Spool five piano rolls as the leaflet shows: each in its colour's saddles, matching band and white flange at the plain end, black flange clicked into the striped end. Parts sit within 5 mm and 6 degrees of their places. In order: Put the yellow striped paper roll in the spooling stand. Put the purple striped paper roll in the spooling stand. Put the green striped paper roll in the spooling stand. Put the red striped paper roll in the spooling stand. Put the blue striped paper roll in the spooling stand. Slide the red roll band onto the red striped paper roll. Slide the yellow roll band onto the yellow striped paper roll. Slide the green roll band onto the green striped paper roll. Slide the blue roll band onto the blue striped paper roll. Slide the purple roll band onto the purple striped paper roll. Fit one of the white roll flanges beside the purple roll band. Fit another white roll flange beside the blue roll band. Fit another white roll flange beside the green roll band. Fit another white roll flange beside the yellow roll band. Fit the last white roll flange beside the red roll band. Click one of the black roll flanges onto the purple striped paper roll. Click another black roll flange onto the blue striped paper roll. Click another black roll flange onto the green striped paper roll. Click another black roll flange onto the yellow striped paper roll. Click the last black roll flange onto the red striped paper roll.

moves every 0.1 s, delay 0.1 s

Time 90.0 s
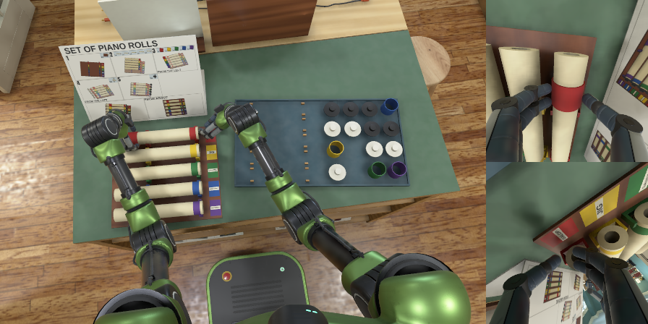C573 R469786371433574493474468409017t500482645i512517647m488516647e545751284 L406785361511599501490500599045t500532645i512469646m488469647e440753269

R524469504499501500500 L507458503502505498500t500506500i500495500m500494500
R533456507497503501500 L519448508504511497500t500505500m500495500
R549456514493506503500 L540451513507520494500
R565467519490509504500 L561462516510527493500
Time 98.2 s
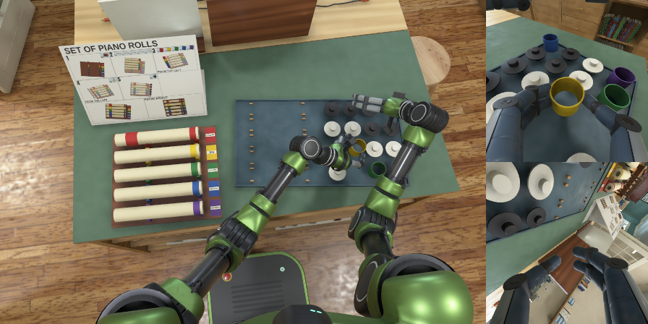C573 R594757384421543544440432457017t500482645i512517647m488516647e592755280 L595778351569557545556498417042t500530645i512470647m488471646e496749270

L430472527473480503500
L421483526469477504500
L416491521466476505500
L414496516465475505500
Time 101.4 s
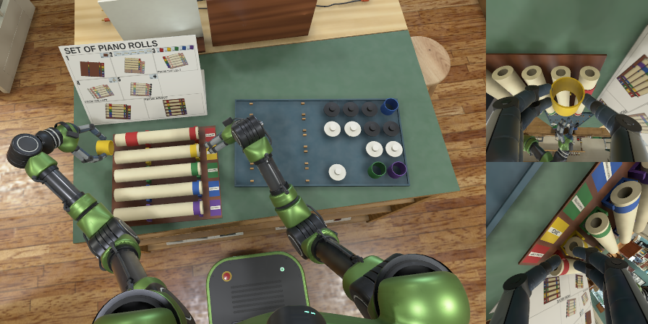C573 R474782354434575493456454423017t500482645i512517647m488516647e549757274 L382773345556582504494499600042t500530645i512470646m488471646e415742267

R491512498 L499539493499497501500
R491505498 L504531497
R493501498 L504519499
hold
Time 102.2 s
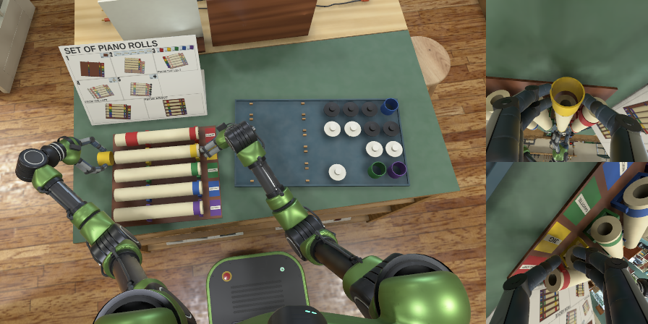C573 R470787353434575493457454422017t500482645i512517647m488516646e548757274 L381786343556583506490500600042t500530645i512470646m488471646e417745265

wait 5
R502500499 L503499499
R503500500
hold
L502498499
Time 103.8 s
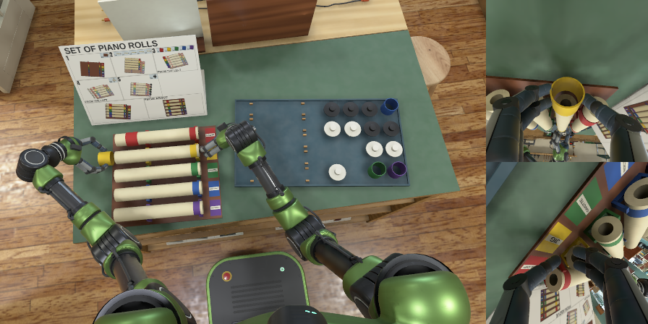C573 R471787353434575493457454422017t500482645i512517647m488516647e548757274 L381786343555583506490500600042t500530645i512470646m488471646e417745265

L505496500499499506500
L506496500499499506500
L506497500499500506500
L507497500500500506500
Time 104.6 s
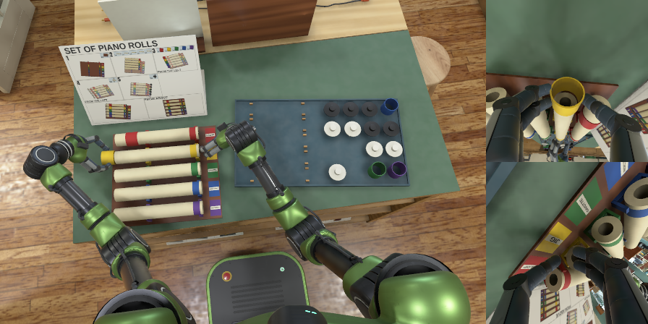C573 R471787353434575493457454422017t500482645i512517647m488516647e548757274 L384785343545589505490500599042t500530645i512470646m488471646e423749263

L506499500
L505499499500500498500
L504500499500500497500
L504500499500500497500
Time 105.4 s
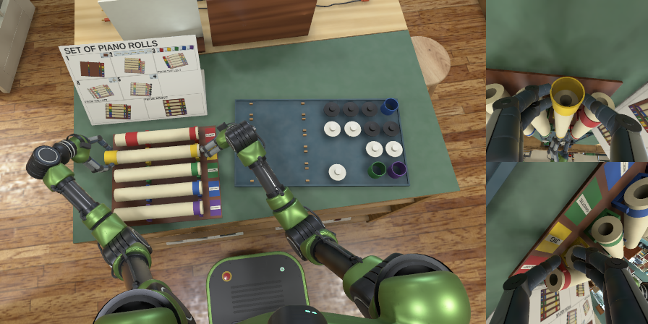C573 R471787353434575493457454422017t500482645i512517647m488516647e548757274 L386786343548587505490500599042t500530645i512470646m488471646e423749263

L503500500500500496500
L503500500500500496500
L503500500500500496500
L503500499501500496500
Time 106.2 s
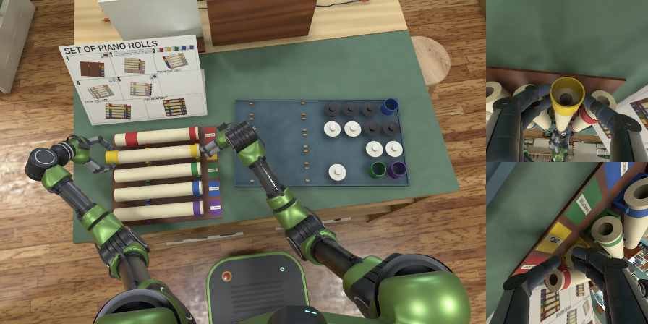C573 R471787353434575493457454422017t500482645i512517647m488516647e548757274 L388786343556583506490500599042t500530645i512470646m488471646e421748264

hold
hold
hold
L506499500
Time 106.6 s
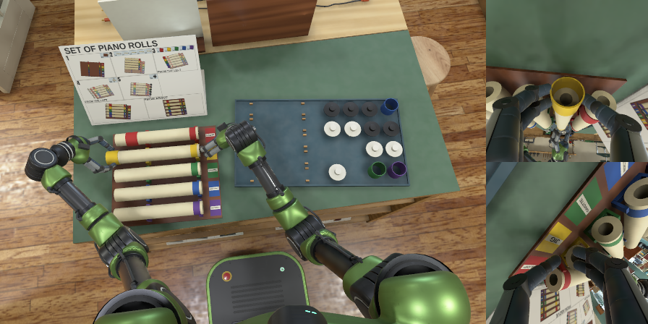C573 R471787353434575493457454422017t500482645i512517647m488516647e548757274 L388786343557582506490500599042t500530645i512470646m488471646e421748264

L510499500
L513499500t500491498i500510498m500507499
L512499500t500493499i500507499m500505499
Lt500498500i500502500m500502500
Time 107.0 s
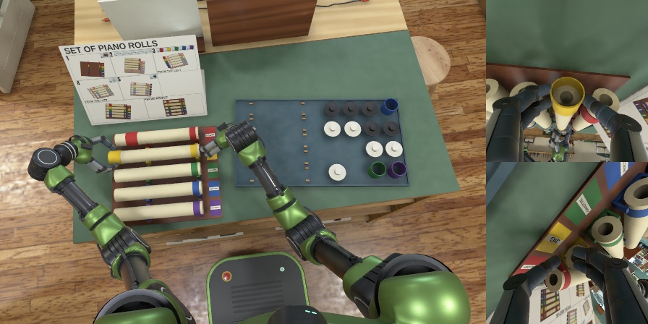C573 R471787353434575493457454422017t500482645i512517647m488516647e548757274 L390786344557582506490500599042t500530645i512470646m488471646e423749263

Lt500501500i500499500m500499500
Lt500502500i500498500m500498500
Lm500498500
hold
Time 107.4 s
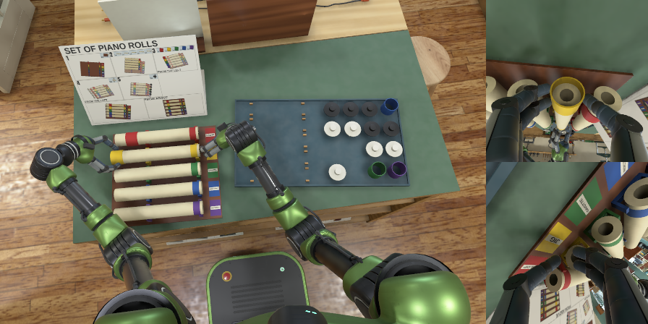C573 R471787353434575493457454422017t500482645i512517647m488516647e548757274 L391786344557582506490500599046t500532646i512468647m488470647e424750263

L502498499500500501500
L503497500500500505500
L505496500499500511500
L508494500498500520500
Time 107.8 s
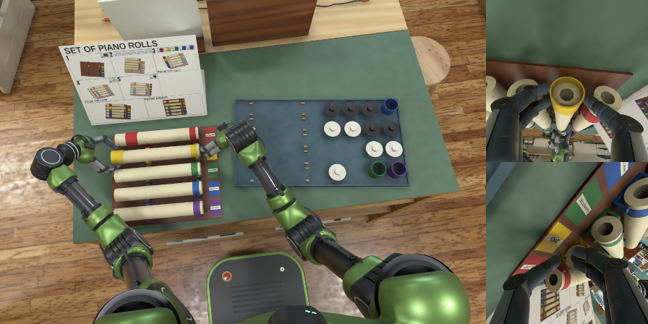C573 R471787353434575493457454422017t500482645i512517647m488516646e548757274 L392786344553585506490500599047t500533646i512468647m488469647e425751263

L511493500497500527500
L511493500497500530500
L510495500497500529500m500499500
L508496500498500523500t500501500
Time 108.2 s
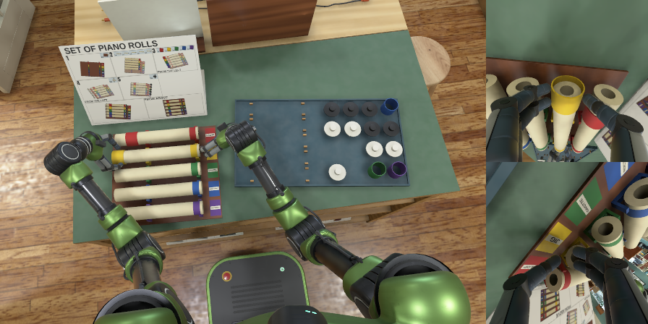C573 R471787353434575493457454422017t500482645i512517647m488516647e548757274 L394785344529596503490500599047t500532645i512468647m488469647e432754261

L506498500499500517500t500496500i500504500m500503500
Lt500497500i500502500m500503500
Lt500494499i500504499m500505499
Lt500499500i500501500m500501500
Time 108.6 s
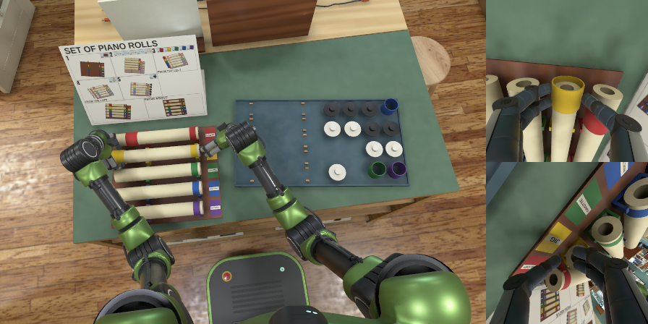C573 R471787353434575493457454422017t500482645i512517647m488516647e548757274 L395785344512599502490499599044t500530646i512469647m488470647e438757259

Lt500496499i500503499m500503499
Lt500493498i500506499m500505499
L503499499t500491498i500507499m500507499
L509499500t500492498
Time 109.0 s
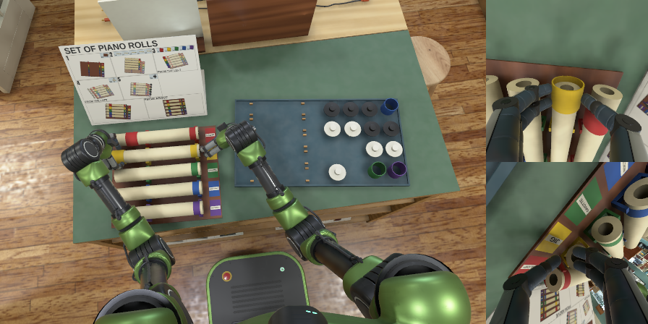C573 R471787353434575493457454422017t500482645i512517647m488516647e548757274 L395785344511599502490499599041t500529645i512470646m488471646e438757259

L517499501i500507499m500507499
L525499501
L529499502
L527499502
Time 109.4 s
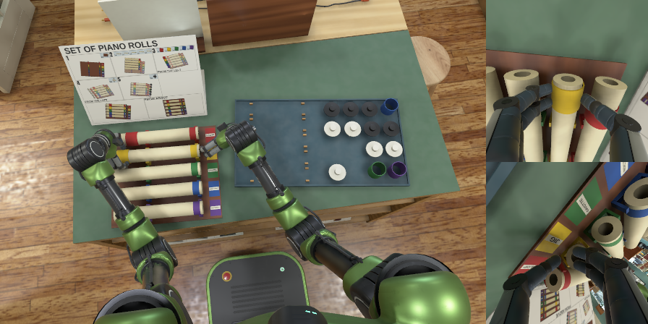C573 R471787353434575493457454422017t500482645i512517647m488516647e548757274 L400785345511599502490499599040t500528645i512471646m488471647e440758258

L522499502
L514499500
L508499500
hold
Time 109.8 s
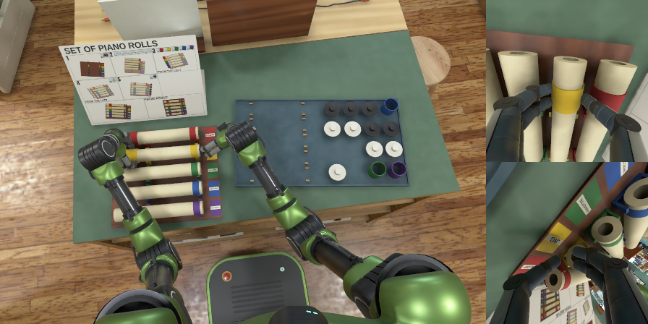C573 R471787353434575493457454422017t500482645i512517647m488516647e548757274 L406785345511599502490499599040t500528645i512471646m488471647e444759257

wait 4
Lt500497499i500503499m500503499
Lt500501500i500501500m500501500
Lt500502500i500498500m500498500
Lt500502500i500498500m500498500
L501499499i500498500m500498500
hold
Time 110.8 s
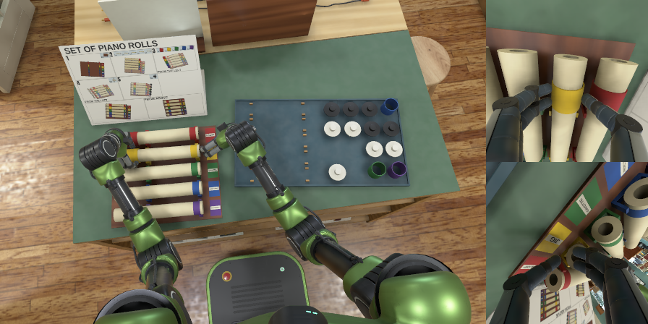C573 R471787353434575493457454422017t500482645i512517647m488516647e548757274 L407785346511599502490499599044t500531645i512469646m488470647e444759257

R505496499 L501493499t500501500m500499500
R512490500 L500483499
R521477502500501501500 L503469501500502500500t500506501i500495500m500495500
R528460504499502502500 L511458505500505500500
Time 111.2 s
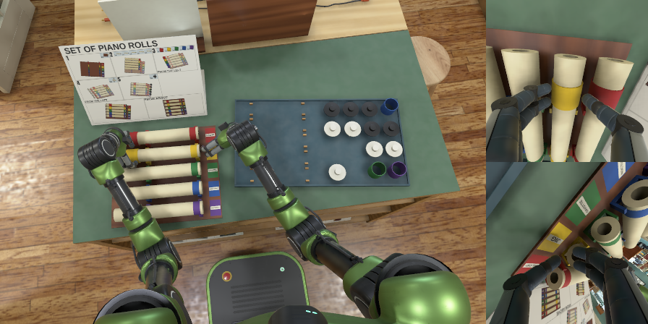C573 R473784354434574493456454423017t500482645i512517647m488516647e549757274 L407781346511599502490499600047t500532645i512468646m488468647e443759258

R542455509497505505500 L529457510500510500500i500496500
R559461514495508508500 L551467516500516500500
R574473518493511510500 L570479519501521500500t500501500
R583482519492513512500 L581486519502523500500
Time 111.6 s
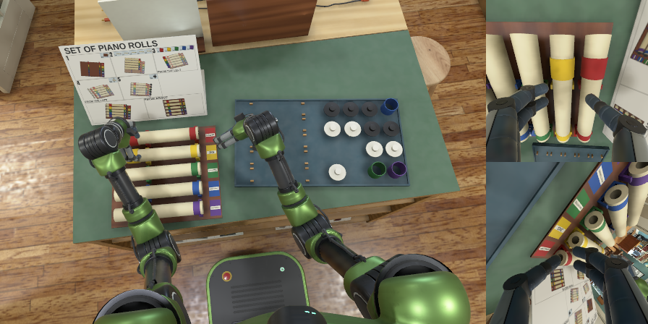C573 R489772358428569496454448428017t500482645i512517647m488516647e555758275 L419770350511599500505499600055t500537646i512464646m488464647e444757264

R586487518493514512500 L586489517502524500500
R587491516494515512500 L587491513502524499500
R588493513495515512500 L587492509503525499500
R588493511496516511500 L587492506504525499500
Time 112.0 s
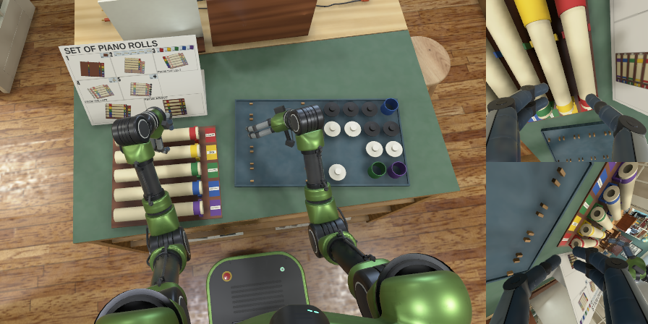C573 R516768364419559503451437440017t500482645i512517647m488516647e566760274 L446767355511599500531497595056t500537646i512464646m488464647e452757267

R588493508497516511500 L588493503505525500500
R588493507498517510500 L588494500505525500500
R589493504499517510500 L588495498506525500500
R588492502500518509500 L588495495507525500500
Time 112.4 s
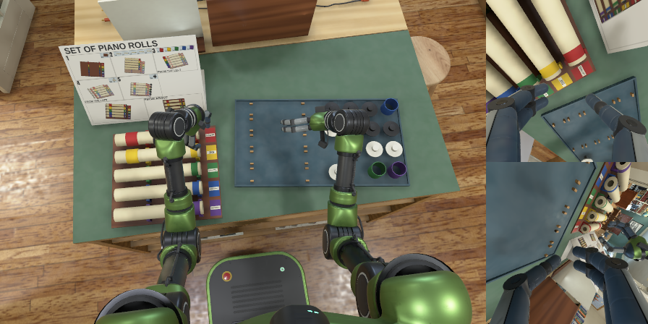C573 R544766367415549517449429451017t500482645i512517647m488516647e575762270 L474765356510599502556493583056t500537646i512464646m488464647e461757267

R588490500502518508500 L588496493508525501500
R587489498502518507500 L587497491509525501500
R587489496503518507500 L587498489511525501500
R587489494503519507500 L587499488513525501500
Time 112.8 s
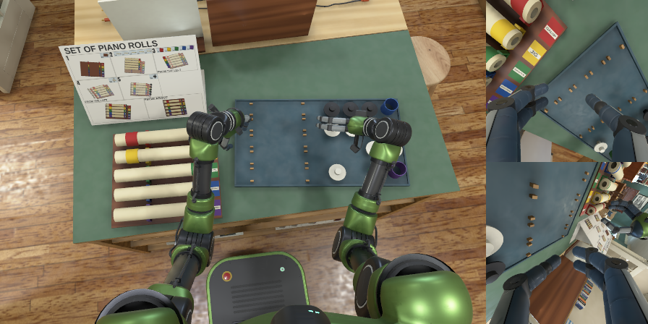C573 R573763368416541535447425460017t500482645i512517647m488516647e583762267 L502764355510599509576487563056t500537646i512464646m488464647e470757266

R586488492504519506500 L586500488515525501500
R586487489504519505500 L586501487517526501500
R585487485504519505500 L586502487519526501500
R584487482503520505500 L586502486521526501500
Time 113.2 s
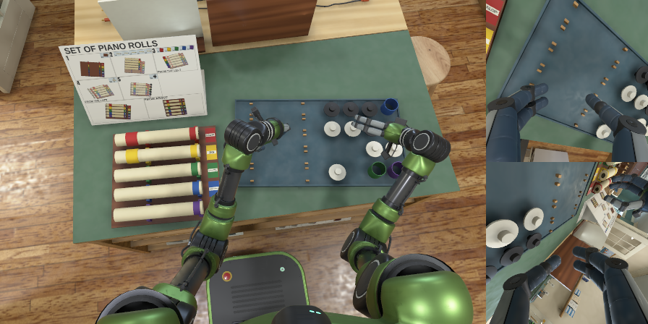C573 R597760366421535551445423467017t500482645i512517647m488516647e588762265 L527764352512597521590481540056t500537646i512464646m488464647e476757264

R578487480503519505500 L586502486523526501500
R570488480503517504500 L585503485525526502500
R556490482503514503500 L585503484527526502500
R541493485502510502500 L584504482528526502500
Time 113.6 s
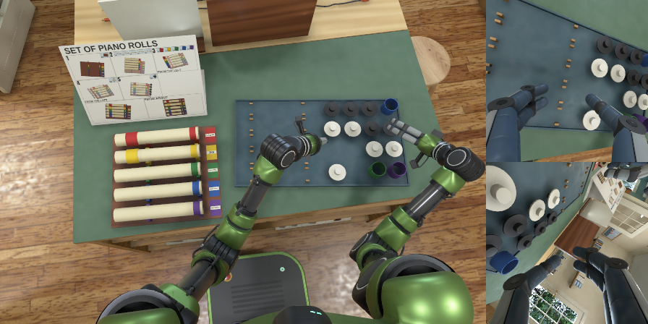C573 R622756361431529567443421476017t500482645i512517647m488516647e594761263 L555765348518590540597477508056t500537646i512464646m488464647e484757260

R526495489501507501500 L584504480529526502500
L583505478529526502500
L582507475528526502500
L580510473527525502500
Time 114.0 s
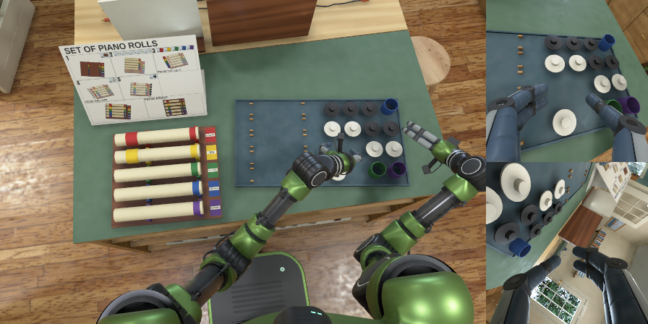C573 R631754358436527572443421479017t500482645i512517647m488516647e597761262 L585767342531573561594485470056t500537646i512464646m488464647e493756256

L574513473524524502500
L566516475519521501500
L553515481514517501500
L538514486510512500500
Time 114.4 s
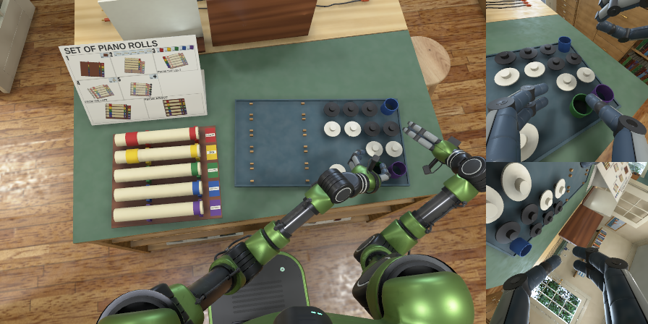C573 R631754357437527572443421480017t500482645i512517647m488516647e597761262 L606771335544560567585496448056t500537646i512464646m488464647e499755254

R499499499 L523509492506508500500
L511506495
hold
hold
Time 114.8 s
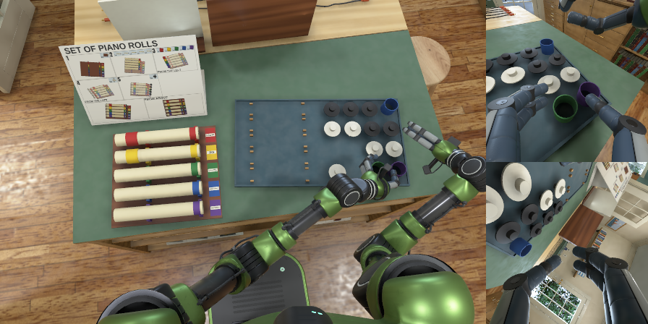C573 R631755358437527572443421480017t500482645i512517647m488516647e597761262 L614774333549556567581500441056t500537646i512464646m488464647e503753255

L500499499
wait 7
R498498498 L497499499
R497498498
hold
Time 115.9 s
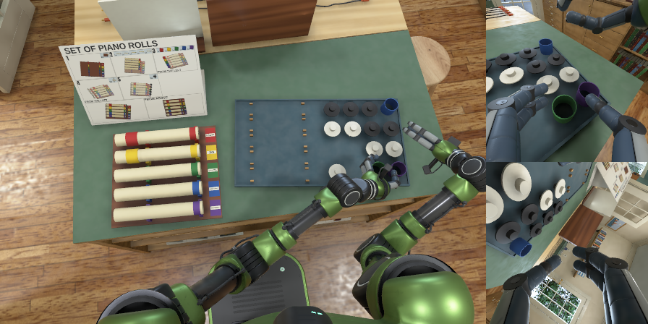C573 R631754358437527572443421480017t500482645i512517647m488516647e597761262 L614774333549556566580500440056t500537646i512464646m488464647e503752255

R498499499
hold
hold
L499511498
L499523498
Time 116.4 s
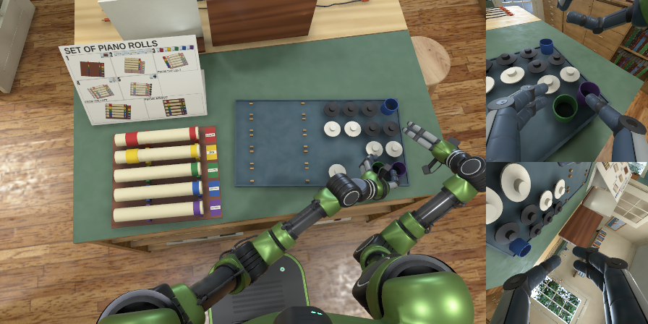C573 R631754357437527572443421480017t500482645i512517647m488516647e597761261 L614774333549556566580500440056t500537646i512464646m488464647e503753255

L499533498
L499535499
L499532499
L499525499t500496500i500504500m500504500
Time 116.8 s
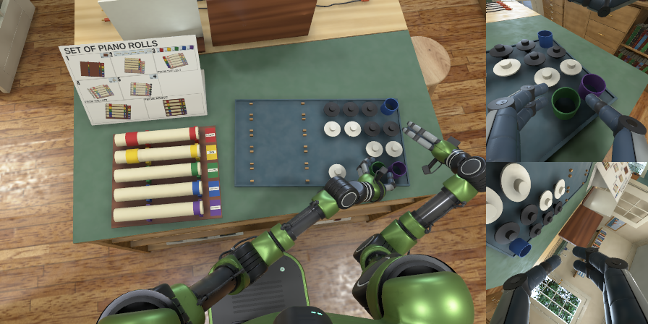C573 R631754357437527572443421480017t500482645i512517647m488516647e597761261 L614782333549556566580500440056t500537646i512464646m488464647e502753254

L499515499t500488500i500512500m500512500
Lt500488500m500512500
Lt500487500i500512500m500512500
Lt500497498i500502499m500500499
